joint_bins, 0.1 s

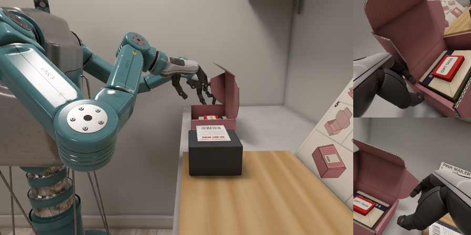R joints 52 40 -45 137 17 -87 82, 511 -127 1000, 39 36 -85, 92 -23 33, 32, tips 15 15 124, 15 79 125, 6 44 74. L joints 53 17 -18 76 58 -69 -22, 639 127 902, 8 -33 -94, -74 61 -27, 14, tips 15 -26 124, 15 -67 125, 6 -44 75. Torso joints 260. Base. Camera 345 -780 1118, 16 95 -28, 98 -17 -4

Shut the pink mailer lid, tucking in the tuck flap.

133 130 131 117 145 131 128 99 128 127 128 128 129 128 128 128 128 128 128 128 129 128 128 129 45 128 128 128 128 128 128 128 128 128 127 128 128 128
